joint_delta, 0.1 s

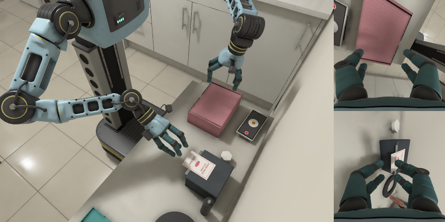R joints 12 64 -41 127 4 -56 69, 510 -258 94, 81 0 -58, 58 0 81, 22, tips 19 -19 131, 19 19 131, -19 19 131, -19 -19 131. L joints 85 21 -87 75 -81 89 -104, 498 43 157, -18 -15 -97, -91 -35 22, 82, tips 18 37 131, 19 -62 130, -19 -61 131, -19 37 132. Torso joints 667. Base. Camera 686 -554 755, -36 49 -80, 82 57 -2

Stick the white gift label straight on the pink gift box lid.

R503495499493496502497501i500500500m500500500r500499500 L500500500500500500500499t500500500i500501500m500500500r500500500 B500500500
